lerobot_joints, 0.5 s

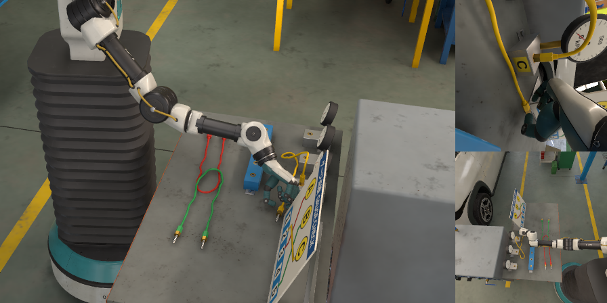R joints 38 21 48 -25 -49 2, 585 -560 16, -14 -63 -77, 98 -21 0, 15, tips 17 26 106, 17 68 108, 6 43 74, -10 40 66, -21 39 59. Torso joints 352. Base. Camera 412 -1885 1214, 1 80 -60, 100 1 3
{"j1.pos": 37.7, "j2.pos": 20.7, "j3.pos": 47.8, "j4.pos": -24.8, "j5.pos": -48.7, "j6.pos": 2.3, "grip.pos": 16, "thumb_x.pos": 17.1, "thumb_y.pos": 25.5, "thumb_z.pos": 106.4, "index_x.pos": 17.1, "index_y.pos": 68.1, "index_z.pos": 107.9, "middle_x.pos": 6.3, "middle_y.pos": 43.2, "middle_z.pos": 73.9, "ring_x.pos": -9.7, "ring_y.pos": 40.2, "ring_z.pos": 66.0, "little_x.pos": -21.0, "little_y.pos": 38.7, "little_z.pos": 59.2, "t1.pos": 352.2, "forward.pos": 0.0, "left.pos": 0.0, "turn_left.pos": 0.0}

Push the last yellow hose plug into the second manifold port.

{"j1.pos": 38.0, "j2.pos": 20.3, "j3.pos": 43.5, "j4.pos": -27.1, "j5.pos": -45.1, "j6.pos": 4.9, "grip.pos": 16, "thumb_x.pos": 17.8, "thumb_y.pos": 25.3, "thumb_z.pos": 106.5, "index_x.pos": 17.0, "index_y.pos": 68.1, "index_z.pos": 107.9, "middle_x.pos": 6.3, "middle_y.pos": 43.3, "middle_z.pos": 74.1, "ring_x.pos": -9.8, "ring_y.pos": 40.2, "ring_z.pos": 66.1, "little_x.pos": -20.8, "little_y.pos": 38.8, "little_z.pos": 59.3, "t1.pos": 352.2, "forward.pos": 0.1, "left.pos": 0.0, "turn_left.pos": 0.0}
